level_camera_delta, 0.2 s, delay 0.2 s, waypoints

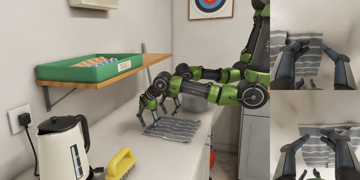R 168 439 1127, -2 100 2, 90 3 -44, 27, tips 0 -23 146, 12 22 147, -12 21 146. L 40 438 965, -4 100 2, -85 -5 53, 28, tips 0 23 146, 12 -22 147, -12 -22 147. Base. Camera 482, -1 26 96, 100 5 0

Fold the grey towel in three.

R486504510499499496501t500499500i500501500m500501500 L500502499498500498499t500499500i500499499m500499499 B500500500
